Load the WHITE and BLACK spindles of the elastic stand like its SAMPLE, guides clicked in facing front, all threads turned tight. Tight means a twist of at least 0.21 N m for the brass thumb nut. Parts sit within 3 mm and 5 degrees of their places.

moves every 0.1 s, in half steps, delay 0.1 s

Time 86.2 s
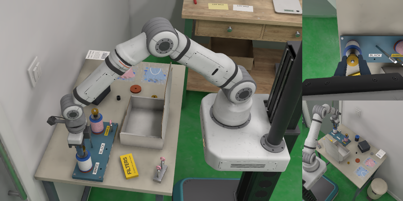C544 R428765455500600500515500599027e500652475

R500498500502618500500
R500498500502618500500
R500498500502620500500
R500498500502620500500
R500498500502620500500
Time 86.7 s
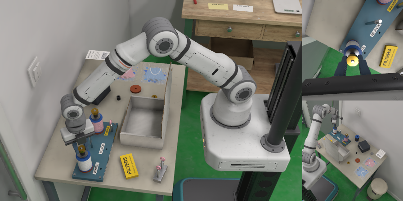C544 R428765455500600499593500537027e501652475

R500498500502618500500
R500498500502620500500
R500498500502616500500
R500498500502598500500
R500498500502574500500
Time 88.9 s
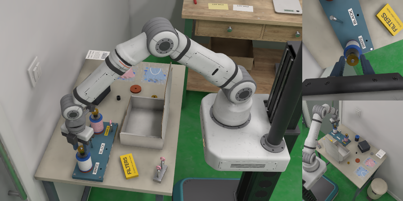C544 R428764455500600500594500467039e501652475

R500498500500380498500
R500500502500380500500
R500500502498382500500
R502500500500382500500
R500498500500380500500
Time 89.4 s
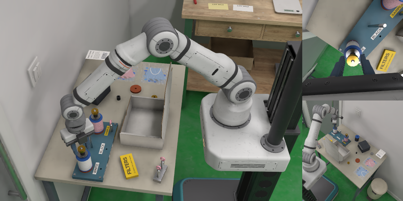C544 R428764455500600500576500565039e501652475

R500498500500380500500
R500498500500382498500
R500500500500382498500
R502500500500380500500
R502500500500380500500
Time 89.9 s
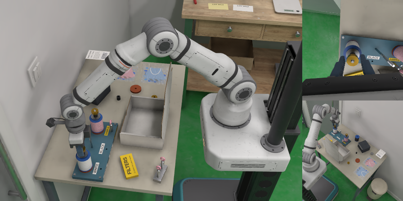C544 R428764455500600500483500599039e500652475

R500500500500380500500
R500500500500382498500
R500500500500382498500
R500498500498380500500
R500500500498380500500
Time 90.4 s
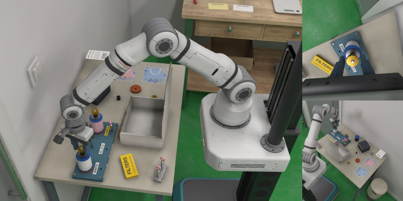C544 R428764455500600501406500535039e500652475

R500500500500382500500
R500500500500382500500
R500498500500380500500
R500498502500380500500
R502500500500392500500
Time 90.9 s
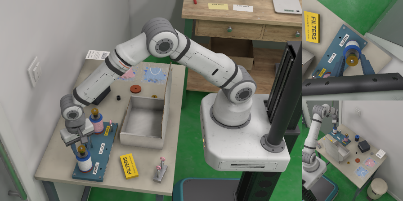C544 R428764455500600500430500429039e501652475

R502500500500412500500
R500500500500442500480
R500498500500472500500
R500500500
hold
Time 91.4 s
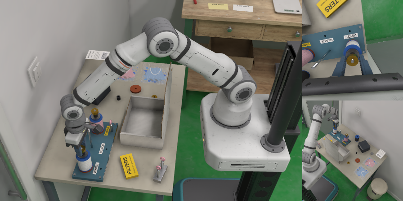C544 R428764455500600501477501403028e501652475

hold
hold
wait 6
R500502500500528500500
R500502500500560500500
R500502500500590500500
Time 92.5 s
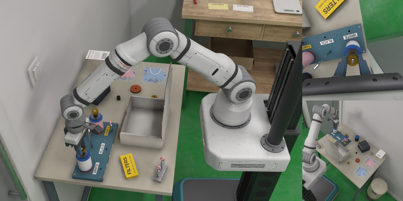C544 R428764455500600501466501406027e501652475

R500502500500606500500
R500502500500614500500
R500502500500616500500
R500502500500616500500
R500502500500616502500
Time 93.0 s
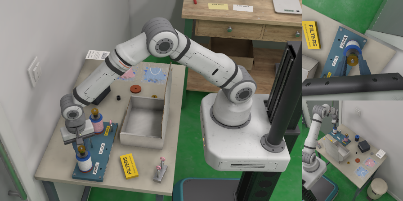C544 R428764455500600500404500471027e500652475

R500502500502616502500
R500502500502614500500
R500502500500614500500
R500502500500616500500
R500502500502616500500
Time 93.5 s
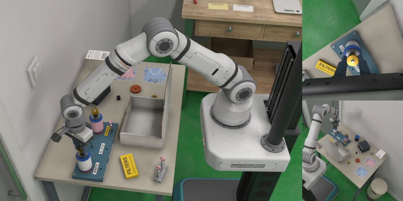C544 R428764455500600500424500565027e500652475

R500502500502614500500
R500502500502614500500
R500502500502616502500
R500502500502616502500
R500502500502614500500
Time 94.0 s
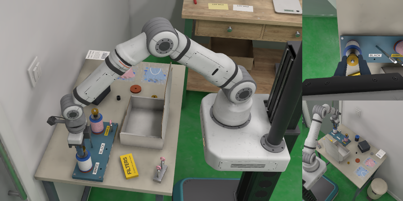C544 R428765455500600500514500599027e500652475

R500502500502614500500
R500502500502616500500
R500502500502616500500
R500502500502610500500
R500502500502580500500
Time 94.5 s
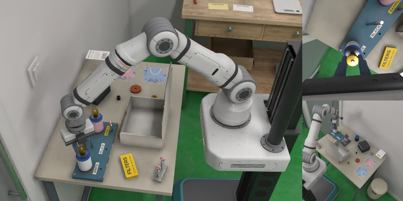C544 R428765455500600500591500541027e500652475

R500502500502548500500
R500502500500530500500
R500502500500526500500
R500502500500524500500
R500502500500524500500
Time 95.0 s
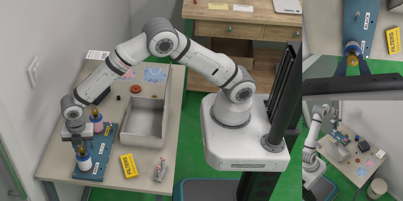C544 R428765455500600500600500503027e500652475

R500502500500524500500
R500502500500526500500
R500502500500526500500
R500502500500526500500
R500502500500524500500
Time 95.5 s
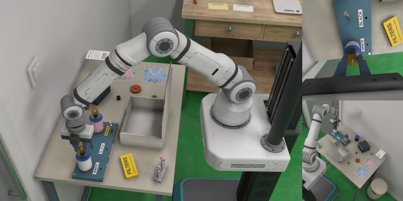C544 R428765455500600500598500481027e500652475

R500502500500524500500
R500502500500526500500
R500502500502526500500
R500502500502520500500
R500502500500514500500
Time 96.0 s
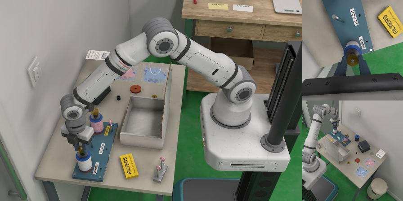C544 R428765455500600500592500461027e500652475

R500500500500496500500
hold
hold
hold
hold
R500500500500504500500
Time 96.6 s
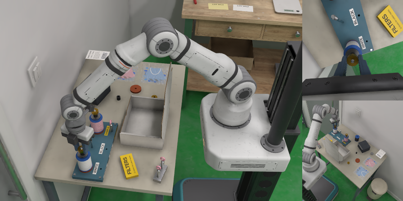C544 R428765455500600500592500460027e500652475

R500500500500510500500
R500500500500510500500
hold
hold
R500500500500502500512
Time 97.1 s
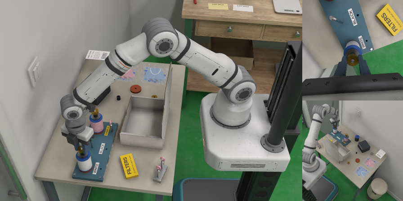C544 R428765455500600500590500457027e500652475

hold
hold
hold
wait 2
R500482500
R500464502500500500533
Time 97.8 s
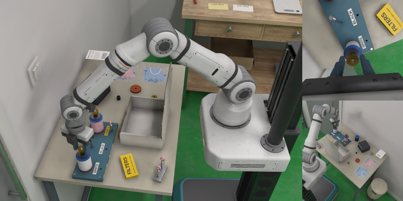C544 R428765455500600500590500456039e500652475

R506450515498500500500
R513450537496498501500
R524454573494494503500
R532460603494490503500
R540470622492486503500
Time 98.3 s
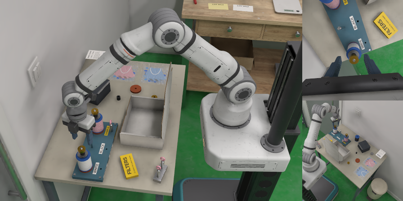C544 R430754462499600498591500458061e506645480

R545480625490484503500
R547492627488482504500
R547500625486482504500
R547510625486482504500
R547518623486480504500
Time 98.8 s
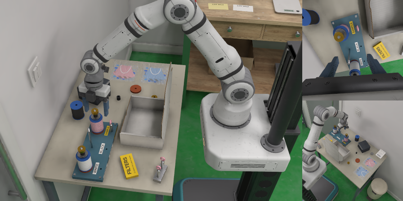C544 R440750494497599488596500471072e516635498

R548526621486478504500
R550532618486478502500
R550538616486480502500
R548544615486480502500
R548548615486480502500
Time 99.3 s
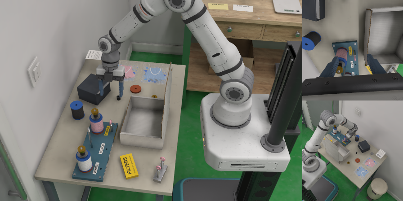C544 R452757525497597475599500488072e518637516

R547554613486480500500
R547560611488480500500
R545566609488482500500
R544570605490484499500
R544572601490486499500
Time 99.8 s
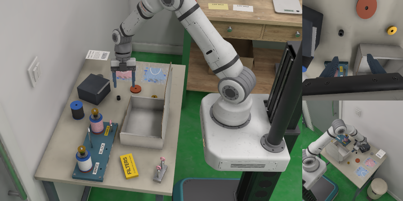C544 R464771554502593463600500506072e515649538

R538568588494490499500
R530560571496492499500
R521546548
R512532529
R506516513
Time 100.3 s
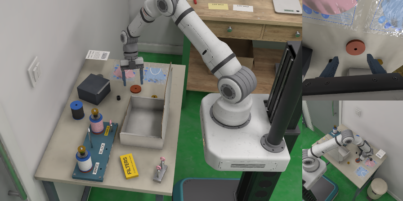C544 R472787574506590458599500514072e513665556

hold
hold
hold
R500502498
R502506498
R501510496500502500500
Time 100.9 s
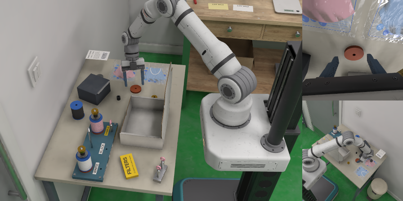C544 R473789576506591458599500514072e513667557

R501510496
R501512496
R501512496
R501512496
R499510496
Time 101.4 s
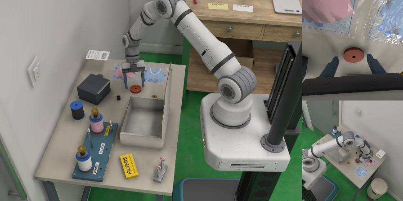C544 R473792575506591458599500513072e512668557

R499510494
R499506496
hold
hold
R500500500500500500473
hold
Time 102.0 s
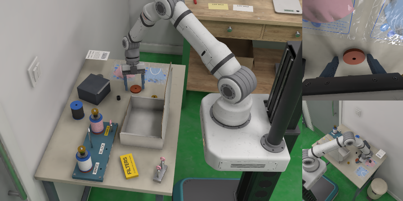C544 R473794574506591458599500513072e512669557

hold
hold
hold
hold
R500492498
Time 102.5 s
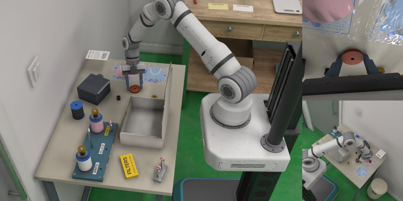C544 R473794574506591458599500513054e512669557

R497472494500498500500
R490448483500492500500
R476426459500482500500
R463416432500472500500
R456414413500464500500
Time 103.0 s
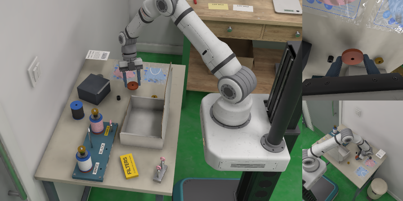C544 R470783568509591459598500521054e512663553

R453420405498460500500
R453428401498456500500
R450434400498454500500
R450440398500452500500
R450446396500450500500
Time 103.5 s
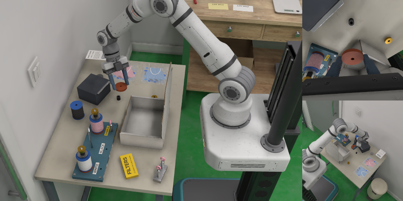C544 R458764544523591465583500556054e508652533

R449452394498450500500
R447460392498452500500
R443466393500454500500
R441472391500456500500
R437482387498458500500
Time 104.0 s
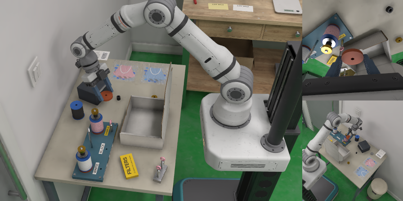C544 R445753516536591478552500585054e502650514

R435492392498462500500
R439506405500470500500
R450514426500480500500
R465518450498488500500
R480514470498494500500
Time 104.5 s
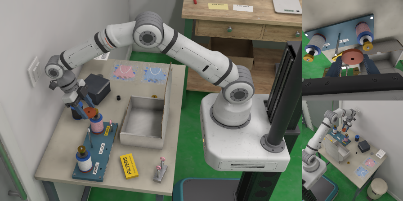C544 R431753492541591489528500596054e492660498

R492508487
hold
hold
hold
R504498485
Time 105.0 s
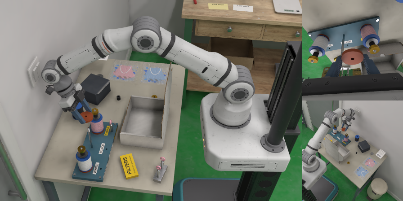C544 R429755489541590489526500597054e490663496

R508500471
R511502460
R513506458
R510510468500500500500
R505512479
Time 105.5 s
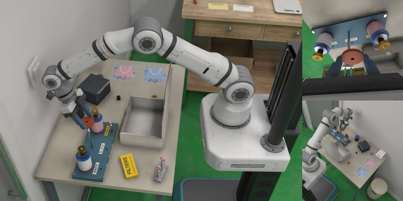C544 R431756482541591489526500597054e490662492

R503512492
R502510498
R500510500
R500510500
R500510500
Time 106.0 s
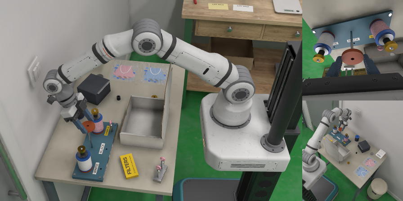C544 R432759480541591489526500597054e490662491

R500510500
hold
R500502500
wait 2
R500518502
R500538502
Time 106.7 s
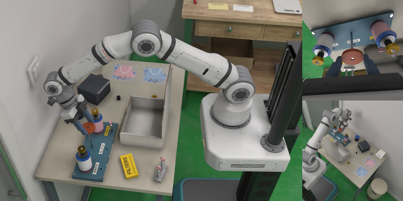C544 R432760480541591489526500597054e489663491

R500560500
R500568500
R500574500
R500572502
R500570502
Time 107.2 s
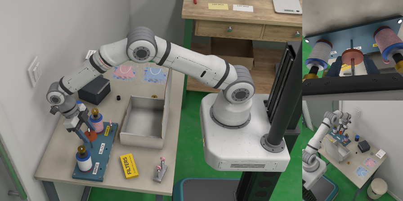C544 R432775480541590489526500597053e485670491

R500564500
R500550500
R500534500500500500513
R500516500
hold
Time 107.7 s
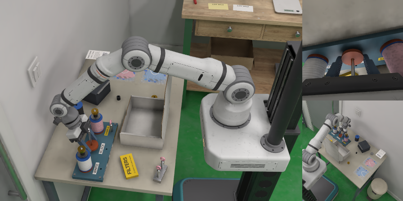C544 R432789480541590489526500597053e481679491

hold
hold
hold
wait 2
R496484503
R490464503500500502506
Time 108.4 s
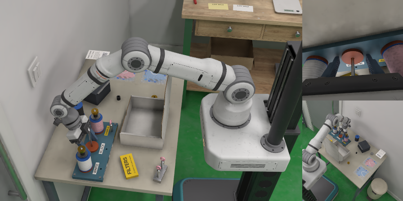C544 R432790480541590489526500597066e481680491

R480440505503500506500
R475424507503500508500
R464402517504500516500
R458394534505500524500
R458406560508500527500
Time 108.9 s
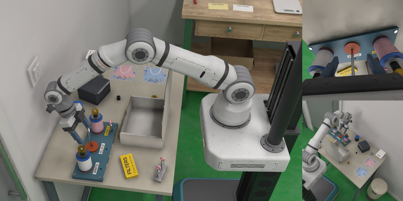C544 R425771482533594491526500597072e485671491

R461434584508500527500
R464476610508500529500
R468508623510500531500
R471534629510500527500
R472544621507500523500
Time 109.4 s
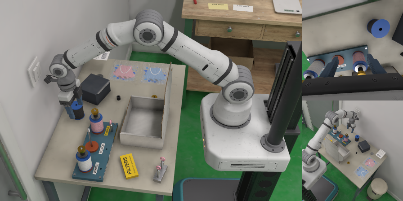C544 R415762507508600498526500597072e492660501

R472552605504500514500
R477548584
R483540555
R490530532
R496516513
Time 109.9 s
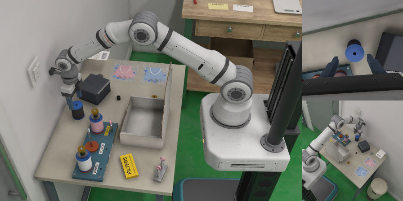C544 R409773529501600500526500597072e489668513

hold
hold
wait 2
R500500500
R500504500
R500510500500500502500
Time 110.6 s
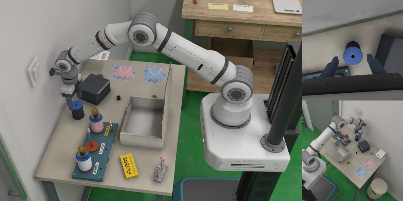C544 R409775530500600500526500597072e488669514

R500512500
R502512500
R500512500
R500512500
R500512500
